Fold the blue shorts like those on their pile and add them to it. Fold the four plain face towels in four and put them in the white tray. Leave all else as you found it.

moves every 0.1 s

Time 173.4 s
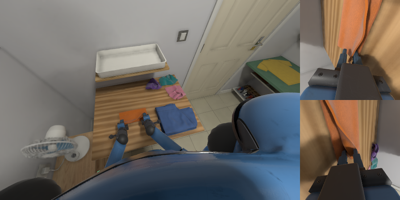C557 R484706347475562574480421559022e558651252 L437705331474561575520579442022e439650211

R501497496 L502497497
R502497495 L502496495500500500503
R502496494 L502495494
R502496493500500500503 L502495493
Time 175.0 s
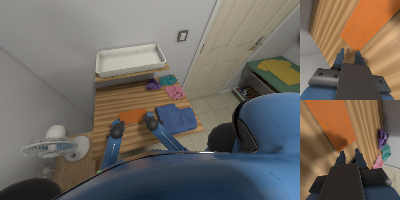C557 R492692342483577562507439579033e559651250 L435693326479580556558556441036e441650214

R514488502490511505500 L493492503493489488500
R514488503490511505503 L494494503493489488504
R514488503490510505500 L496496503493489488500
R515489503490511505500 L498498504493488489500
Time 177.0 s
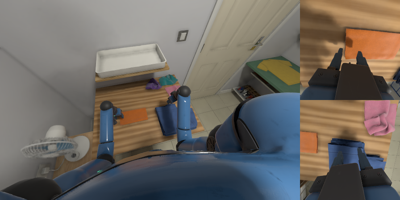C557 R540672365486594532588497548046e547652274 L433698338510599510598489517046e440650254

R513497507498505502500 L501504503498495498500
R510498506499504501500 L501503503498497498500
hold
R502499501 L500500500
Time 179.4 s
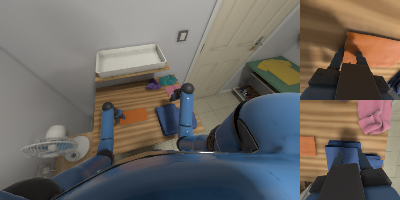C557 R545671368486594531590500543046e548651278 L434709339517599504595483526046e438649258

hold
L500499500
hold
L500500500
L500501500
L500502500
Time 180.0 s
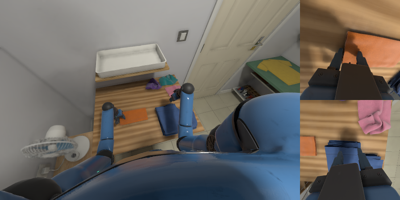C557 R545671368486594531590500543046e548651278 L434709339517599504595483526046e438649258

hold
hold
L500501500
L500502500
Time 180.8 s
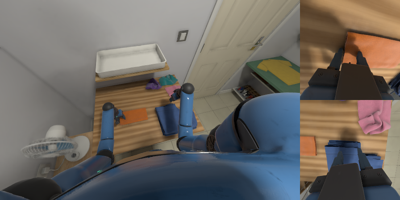C557 R545671368486594531590499543046e548651278 L434710339516599504595483526046e438649258

L504502501
R500500500 L505502501
L504502501500500499492
L504502500
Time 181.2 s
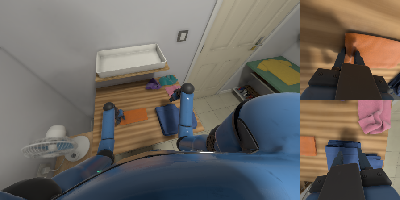C557 R544671368486594531590500543046e548651278 L435710339516599504595483526031e439649258

L503501500500500499495
L503502501500500499492
L503502501500500500495
L503502500500500501492
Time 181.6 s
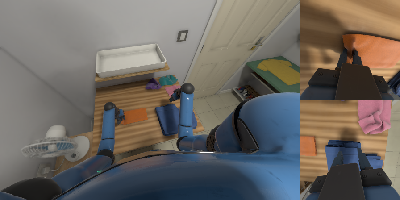C557 R544671368486594531590500543046e548651278 L437710340517598505595482526021e439649259

L502502500
L502502500500500500493
L502502500
L502503499499500500494
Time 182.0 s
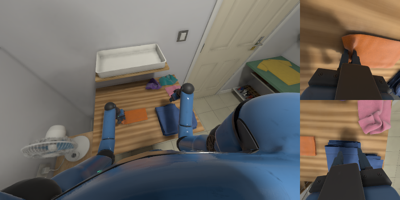C557 R544671368486594531590500543046e548651278 L438710340517598505595482526014e439649258

hold
hold
L500502499
L500502499500500500495
hold
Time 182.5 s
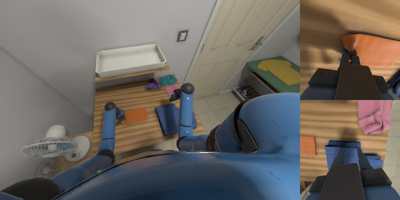C557 R544671368486594531590500543046e548651278 L438710340517598505595482526012e439649258

L500503499
hold
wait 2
L501499499499500501500
L501495500
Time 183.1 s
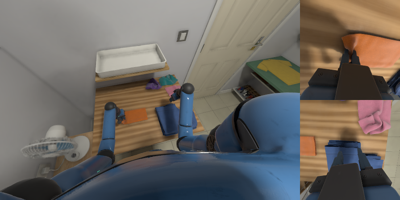C557 R544671368486594531590500543046e548651278 L438709340516599505595483526011e439649258

L502490500499500502492
L504485501499500502500
L505484501499500502500
L506484501499500503500
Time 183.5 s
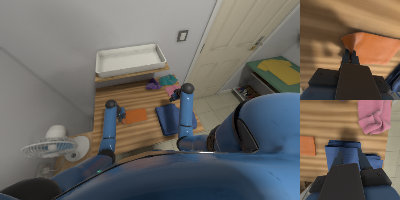C557 R544671368486594531590500543046e548651278 L440703340513599504595486526009e440649259

L506485501498500504496
L507486502498500505500
L508487502498500506500
L509487503498501507500
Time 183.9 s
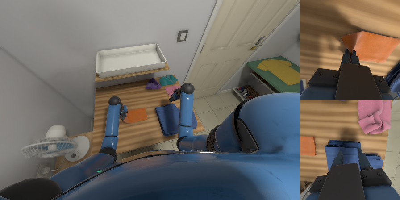C557 R545671368486594531590499543046e548651278 L443697341505600501596495527009e442648261

L511488503498500507500
L512490502498500506500
L509492502499500505500
L506494502499500503500
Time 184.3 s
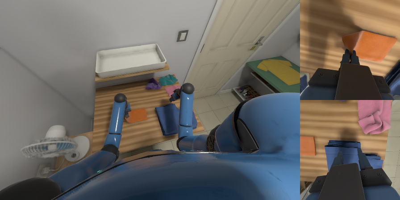C557 R544671368486594531590500543046e548651278 L447693343497600499596503527009e444647264

L503497501
hold
hold
hold
L499500498500500501500 B501499500
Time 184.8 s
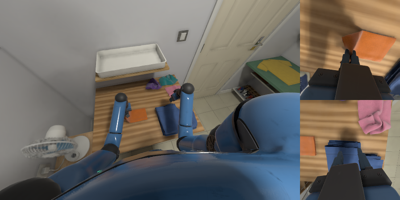C557 R545671368486594531590500543046e548651278 L448693343497600498596504527009e445647265

L498500497 B502497500
L496500496 B503495500
L495500495 B504494500
L494500494 B505493500
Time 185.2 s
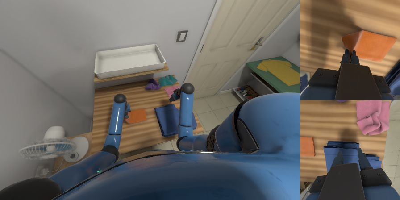C557 R544671368486594531590500543046e547651278 L446693341496600498596504526009e444647263

L493500493 B505491500
L492500491 B506490500
L491500490 B507489500
L490500490 B508488500
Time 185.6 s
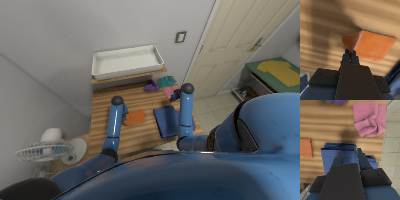C557 R545671368486594531590499543046e547651278 L442693337496600498596504526009e443649259

L490500490 B508487500
L490500489 B508487500
L490499488 B508487500
L489500487 B509487500
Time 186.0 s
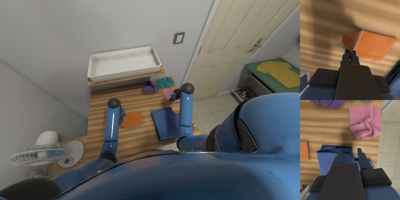C557 R544671368486594531590500543046e547651277 L438693331496600498596504527009e442650254

L489500488 B509487500
L490500489 B508487500
L490500490 B508487500
L491500490 B508488499
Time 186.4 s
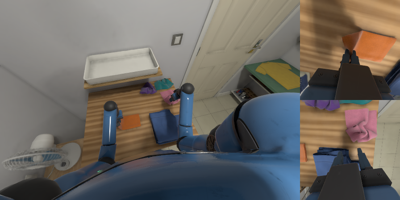C557 R544671368486594531590500543046e547651277 L433693327496600498596504526009e441651250

L492500491 B507489499
L492499492 B506491500
L493499492 B505492501
L494500493 B504493500
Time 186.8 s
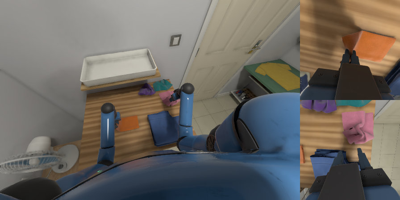C557 R545671368486594531590500543046e547651278 L430693323496600498596504526009e441651247

L495500495 B503494500
L497500497 B503496500
L498500498
B501499500
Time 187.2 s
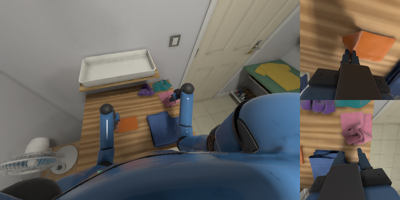C557 R544671368486594531590500543046e547651278 L429693322496600498596505527009e441652246

hold
hold
hold
hold
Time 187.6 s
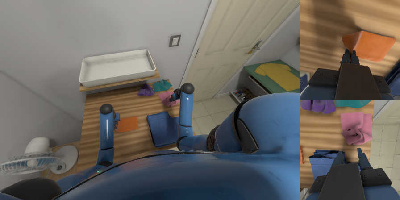C557 R544671368486594531590500543046e548651278 L429693322496600498596504527009e441652246

L502499500500500501500
L504498501500500502500
L506497501501500504500
L508497501501500505500
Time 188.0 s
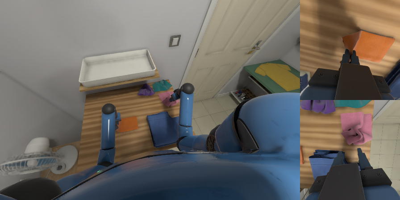C557 R545671368486594531590499543046e548651278 L431692322492600499596508527009e442652246

L511497501501501505500
L512496502501501506500
L513496503501500507500
L514497504502500508500
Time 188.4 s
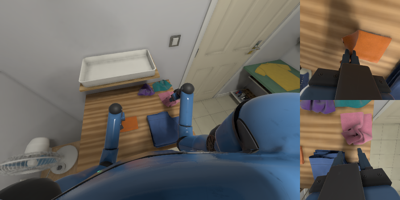C557 R544671368486594531590500543046e548651278 L437691324482598501595517526009e443652246

L514498503502501509500
L514498503501501509500
L514499503500501508500
L513500503500500508500
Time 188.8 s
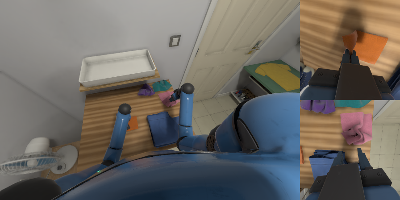C557 R544671368486594531590499543046e548651278 L443690325470595502592529525009e445651247

L512501503499500508500
L511503503498500508500
L511504503498500508500
L511505502498500508500
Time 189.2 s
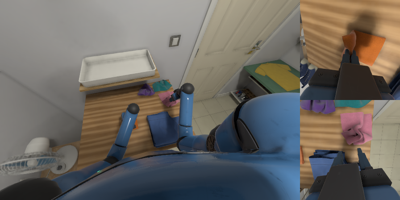C557 R544671368486594531590499543046e548651278 L448692326458591500588541525009e448651251

L511506502497500509500
L511506503498500509500
L510506502498500508500
L509506502498500508500
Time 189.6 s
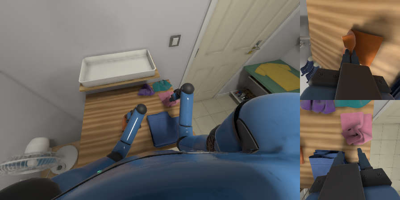C557 R544671368486594531590500543046e548651278 L452695327447585496582553523008e452649256

L509507502497500508500
L509507502497499508500
L509507502496499507500
L509507502496499507500
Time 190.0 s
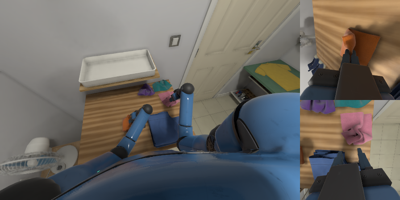C557 R544671368486594531590499543046e548651278 L456698329437577491575563521008e457647262

L509507502497499507500
L509507502497499508500
L508507502497499507500
L506507502497499506500
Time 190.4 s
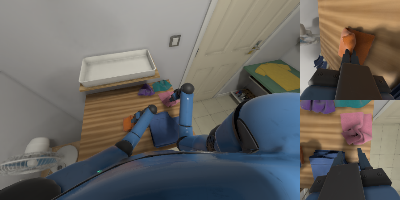C557 R544671368486594531590499543046e548651278 L460701329429569486567572519008e463643269

L505506501497499505500
L504504501498499504500
L503503501499499503500
L502502500499500502500
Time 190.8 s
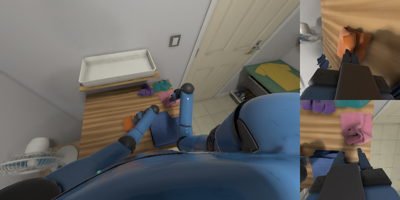C557 R544671368486594531590500543046e548651278 L461703330425564483562576517008e467639274

hold
hold
hold
L500499500500499500510
L500498501500499500520
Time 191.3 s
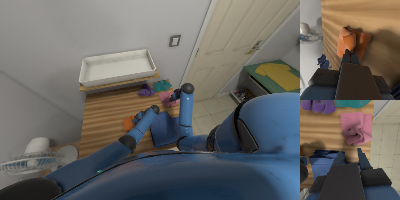C557 R544671368486594531590500543046e548651278 L462703330425564483562577517008e467639275

L500497501
L500497500
L500498499
hold
